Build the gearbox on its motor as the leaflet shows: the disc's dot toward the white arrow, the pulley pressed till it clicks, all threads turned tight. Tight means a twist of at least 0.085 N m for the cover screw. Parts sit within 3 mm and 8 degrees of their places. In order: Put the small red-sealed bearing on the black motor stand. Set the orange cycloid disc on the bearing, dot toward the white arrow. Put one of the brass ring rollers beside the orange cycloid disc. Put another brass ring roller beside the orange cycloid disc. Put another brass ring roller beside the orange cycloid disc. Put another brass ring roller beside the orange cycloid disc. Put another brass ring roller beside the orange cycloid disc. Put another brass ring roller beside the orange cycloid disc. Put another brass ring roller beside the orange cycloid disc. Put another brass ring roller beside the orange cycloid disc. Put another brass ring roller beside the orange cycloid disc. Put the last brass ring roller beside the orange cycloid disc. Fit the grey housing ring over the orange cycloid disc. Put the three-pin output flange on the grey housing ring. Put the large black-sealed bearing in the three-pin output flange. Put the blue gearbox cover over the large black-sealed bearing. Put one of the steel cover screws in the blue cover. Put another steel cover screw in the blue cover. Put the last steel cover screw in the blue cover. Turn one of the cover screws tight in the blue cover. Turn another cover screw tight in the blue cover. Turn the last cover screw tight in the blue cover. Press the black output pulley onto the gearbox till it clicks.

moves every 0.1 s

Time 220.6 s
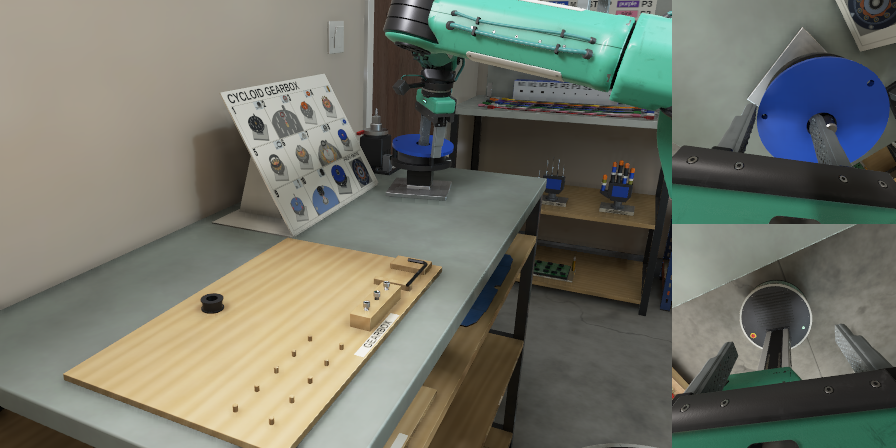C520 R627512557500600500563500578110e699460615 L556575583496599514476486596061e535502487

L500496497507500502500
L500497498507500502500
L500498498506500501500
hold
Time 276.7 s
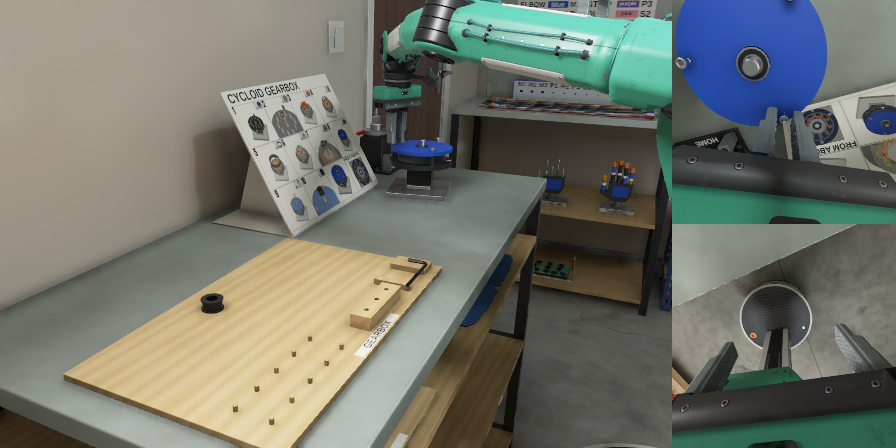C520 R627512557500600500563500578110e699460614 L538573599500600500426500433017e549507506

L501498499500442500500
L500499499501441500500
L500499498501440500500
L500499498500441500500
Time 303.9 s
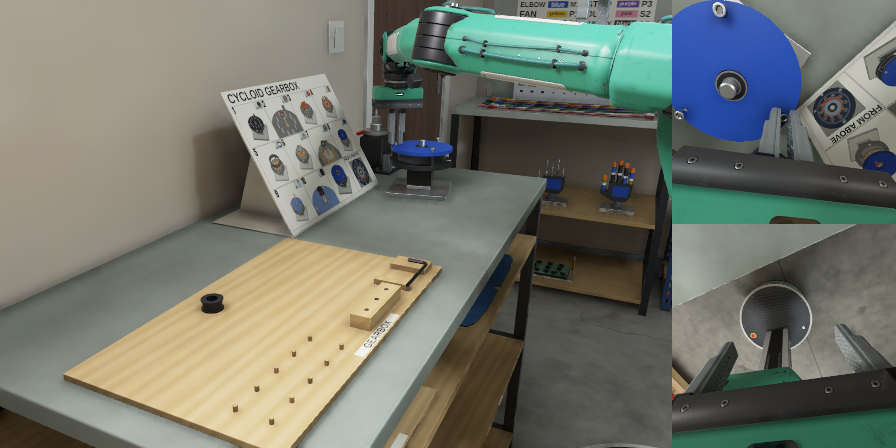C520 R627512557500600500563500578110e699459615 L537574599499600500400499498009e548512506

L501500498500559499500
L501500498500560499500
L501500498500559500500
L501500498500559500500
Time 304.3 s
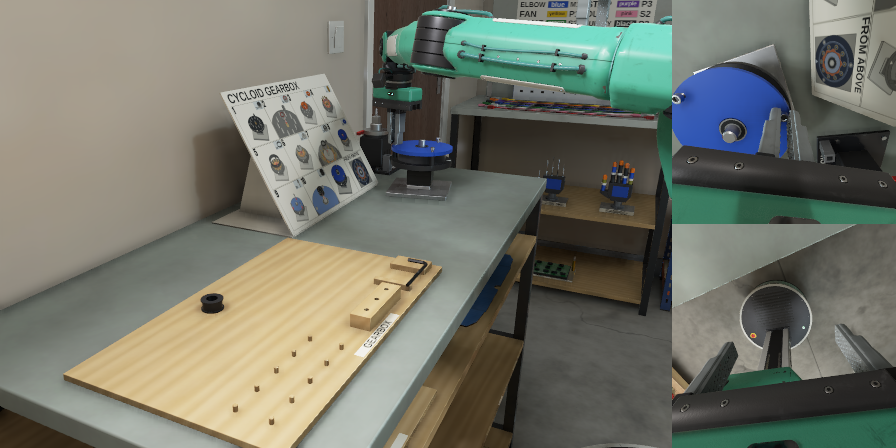C520 R627512557500600500563500578110e699459614 L537574599500600500436500577008e547514506

L501500498499559500500
L501500498499558500500
L501500498500559500500e502500503
L501500498500560499500
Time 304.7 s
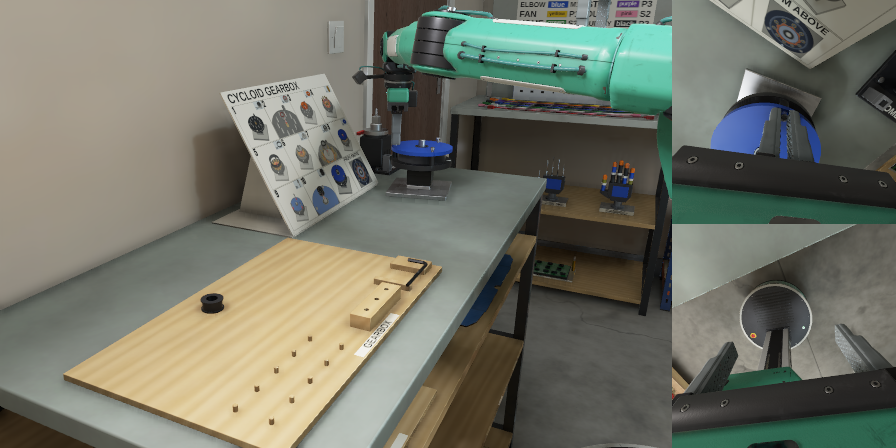C520 R627512557500600500563500578110e699459614 L538574599500600501518500598008e547514506

L501500498499559500500
L501500498499559500500
L501500498500559500500
L501500498500555500500
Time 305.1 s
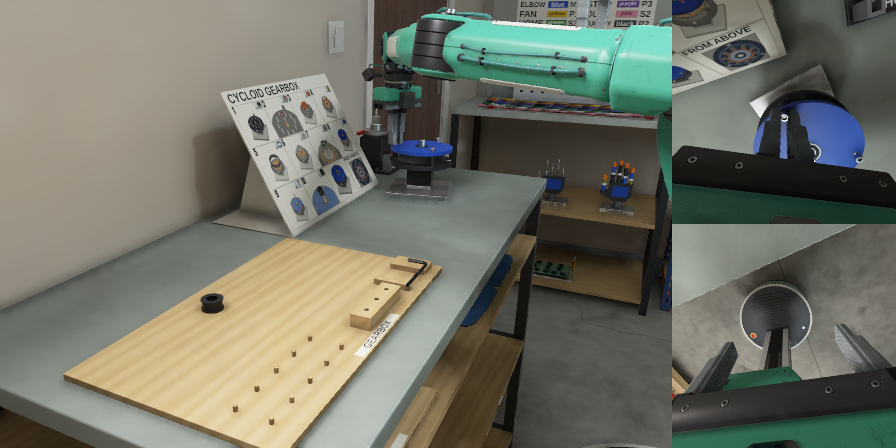C520 R627512557500600500563500578110e699460614 L538574599500600500588500548008e547515505

L501500498500534500500
L500499498500498500500
hold
hold
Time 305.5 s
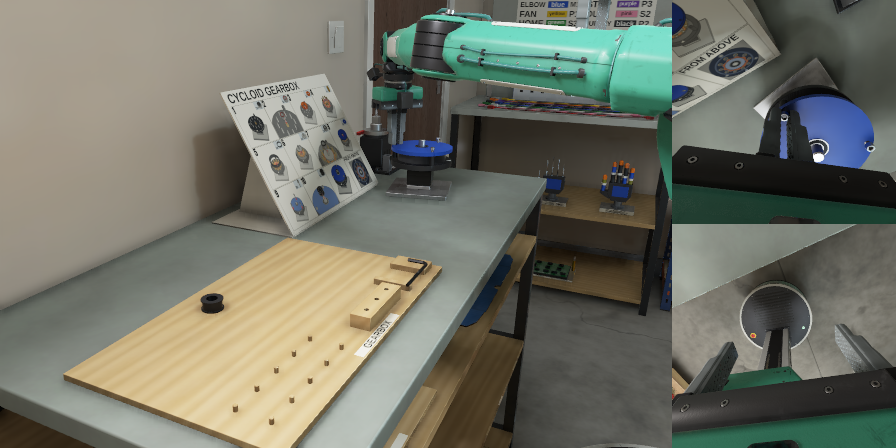C520 R627512557500600500563500578110e699460614 L538574599500600500591500542008e547515505

hold
hold
L500499499501478500510
L500499499501457500508
L500499498500449500500
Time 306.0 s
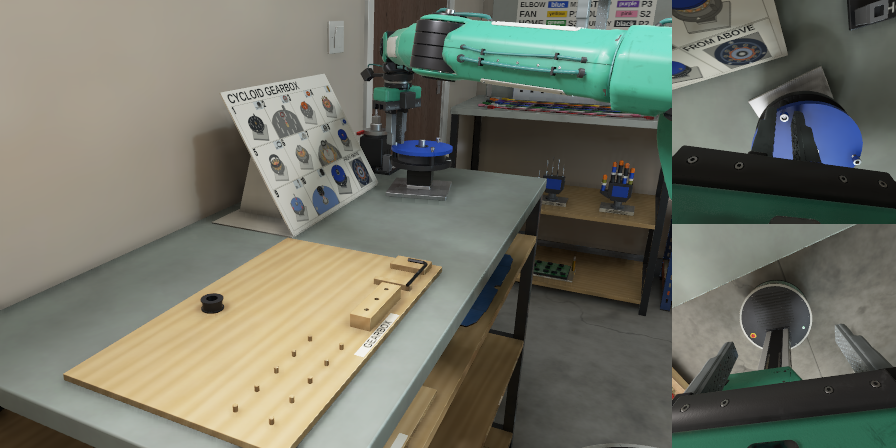C520 R627512557500600500563500578110e699460614 L537574599500600501574500568016e547515505

L501499498500450500500
L501499499501450500500
L501499499501449500500
L500498498501449500500
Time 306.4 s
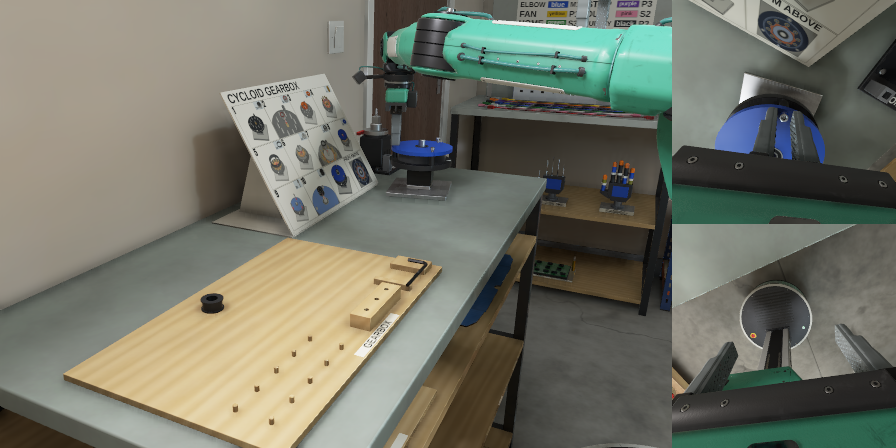C520 R627512557500600500563500578110e699460614 L538574599500600500507500600016e547514505

L500498498501452500500
L500499498500471500500
L500499498500492500484
L501499498500513500500
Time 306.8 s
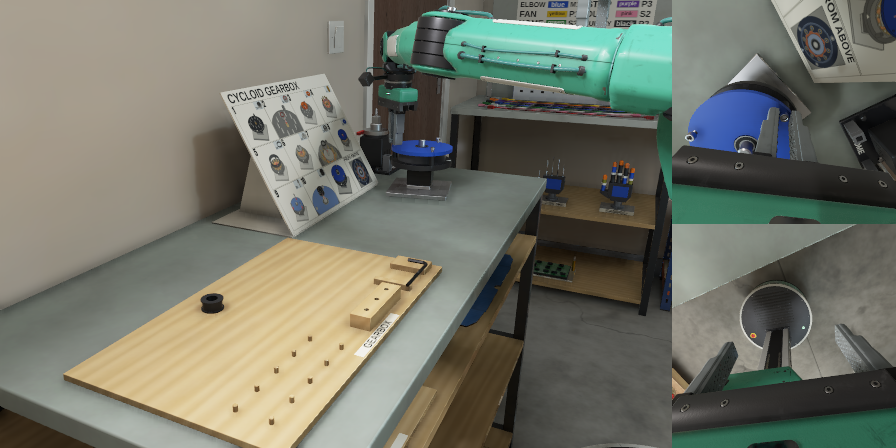C520 R627512557500600500563500578110e699460614 L537574599499600500463499593009e547514506

L501499498500528500500
L501499498500534500500
L500499498500535500500
L500499498500535500500
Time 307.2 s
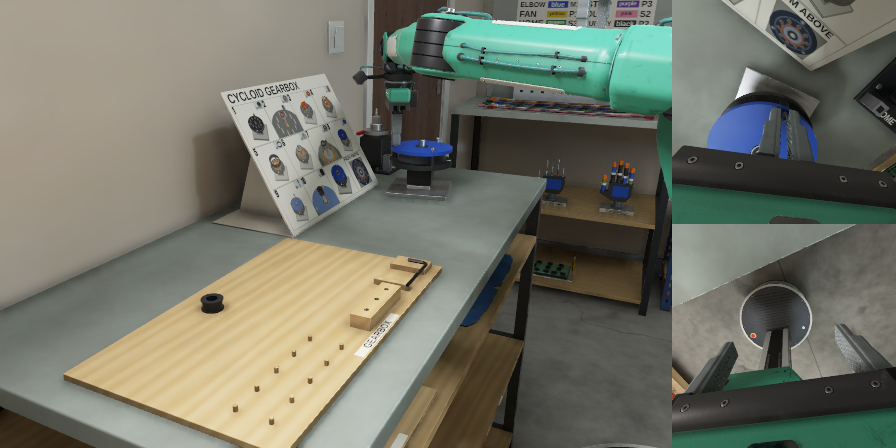C520 R627512557500600500563500578110e699460614 L537574599500600501508499600008e547514505

L501499498500535500500
L501499498500535500500
L500499498500535500500
L500499498500535500500
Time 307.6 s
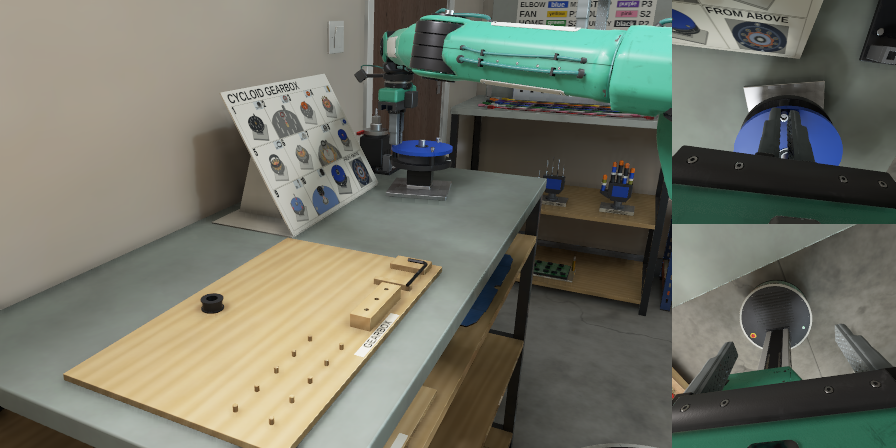C520 R627512557500600500563500578110e699460614 L538574599500600501557500583009e546515505

L500499498500535500500
L500499498500535501500
L500499498500533501500
L500499499500520500500
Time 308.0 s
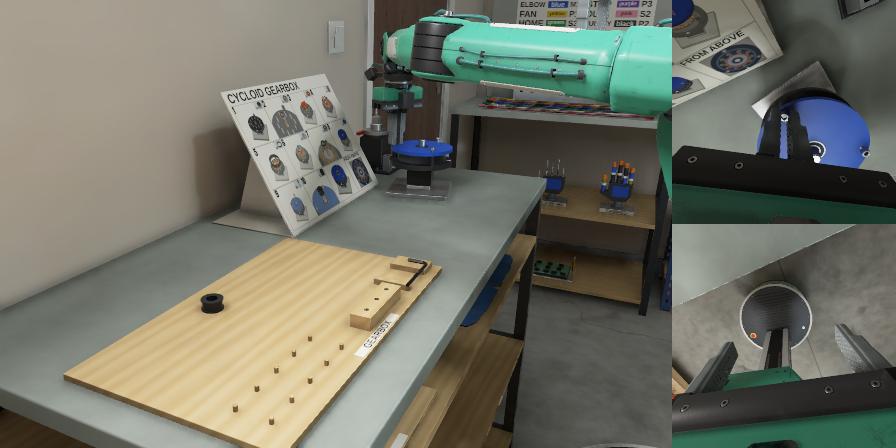C520 R627512557500600500563500578110e699460614 L537574599499600501590500544008e546516505

hold
hold
hold
L501499499500500500510
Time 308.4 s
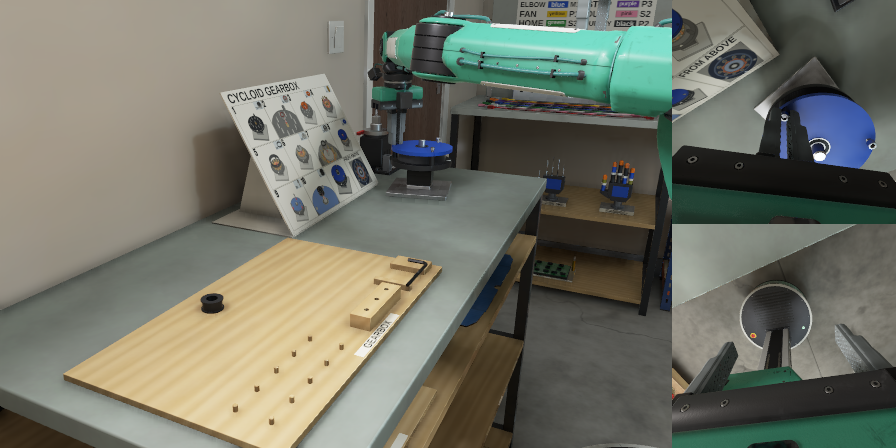C520 R627512557500600500563500578110e699460614 L537574599500600501592500538008e546516505

hold
hold
L500499498
L500498498500498501500
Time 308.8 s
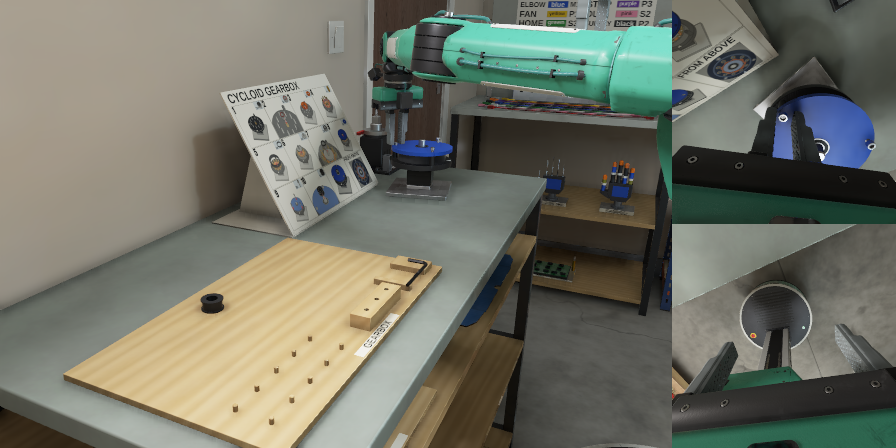C520 R627512557500600500563500578110e699460614 L538574599500600500592500538018e547516505

L500497498500494500500
L501496498500486500500
L500494498500475500500
L501491498500464500500
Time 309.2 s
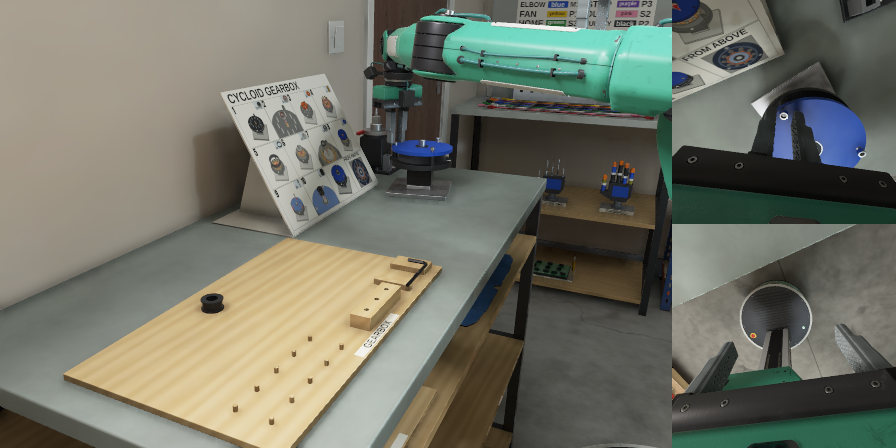C520 R627512557500600500563500578110e699460614 L537573599500600500582500557018e547515505

L503488499501455500500e503491502
L505489499501450500500
L505493499501448500500
L507497500500448499500
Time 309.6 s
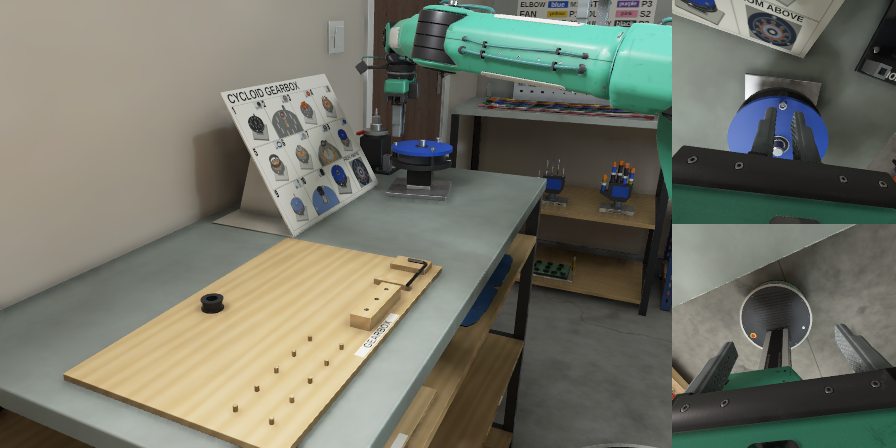C520 R627512557500600500563500578110e699460614 L539569599499600500523500597018e547511505

L508499501500448499500
L510499501501447500500
L511499501501447500500
L511499501500447500500
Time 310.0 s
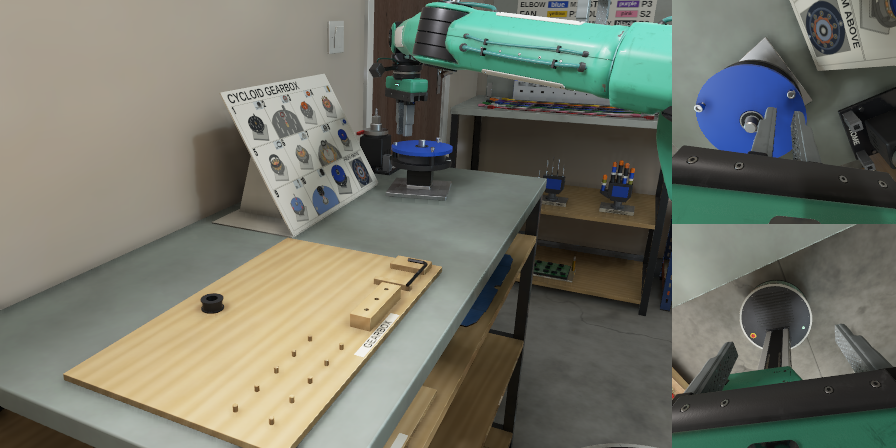C520 R627512557500600500563500578110e699460614 L543569600500600500447500585018e548510506

L511499501500447500500
L510499501501447500500
L511499501501447500500
L511499501500447500500
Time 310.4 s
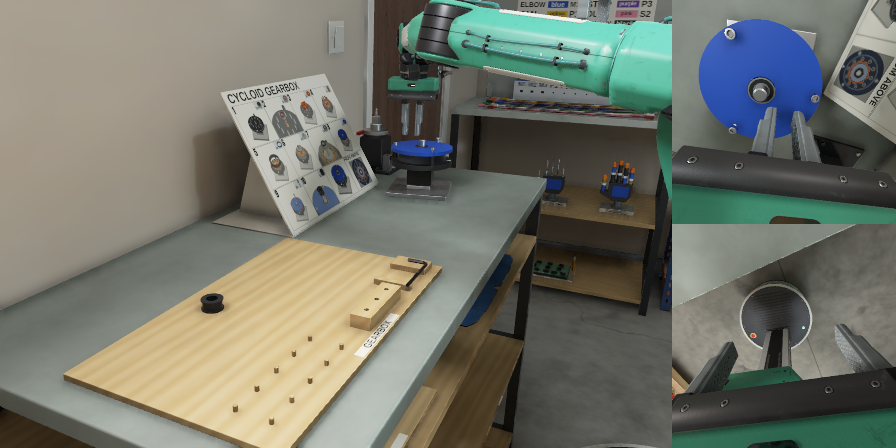C520 R627512557500600500563500578110e699460614 L548569601500600501402500522018e549509507

L511499502500447500500e508495507
L511500502500447500500
L511499501501447500500
L511499501501447500500
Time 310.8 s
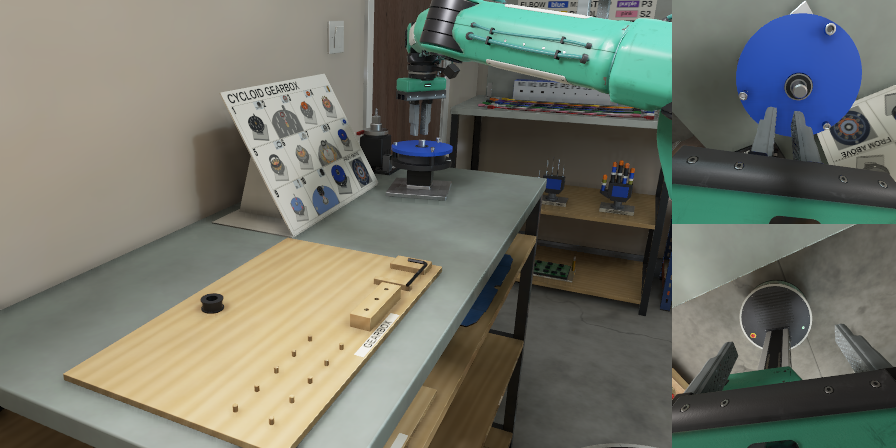C520 R627512557500600500563500578110e699460614 L552570603500600500416500446018e552507509

L510499501500447500500
L511499501500448500500
L511499501501448500500
L511499501501448500500
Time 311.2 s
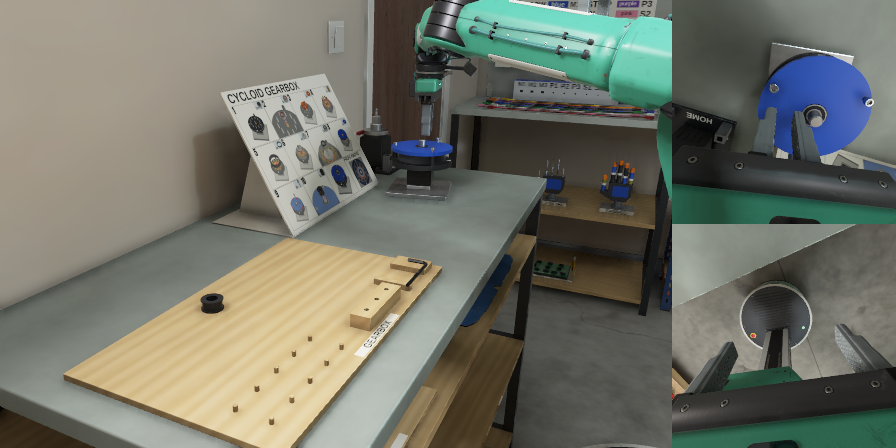C520 R627512557500600500563500578110e699460614 L557570604500600500480500402018e553505510

L511499501500447499500
L511499501500447499500
L511499502500448500500
L510499501500454500500
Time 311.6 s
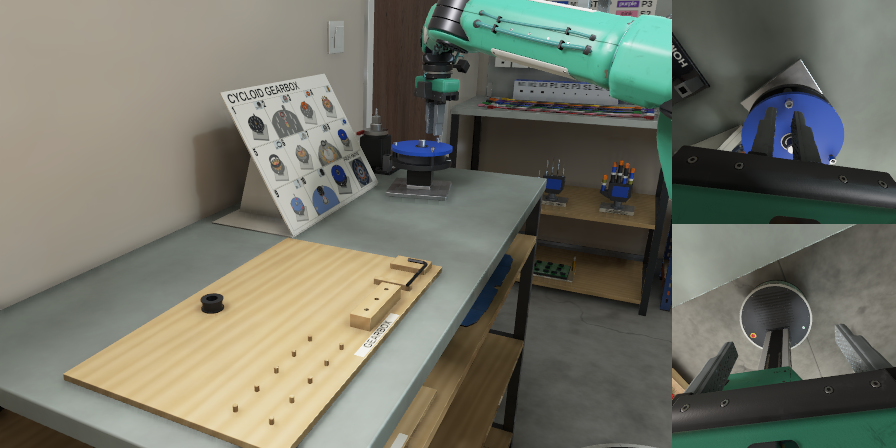C520 R627512557500600500563500578110e699460614 L562570605500600500555500416018e556503512

L507499500500461500500
L505499499500472500500
L504499499501482500500
L502499499501491500500
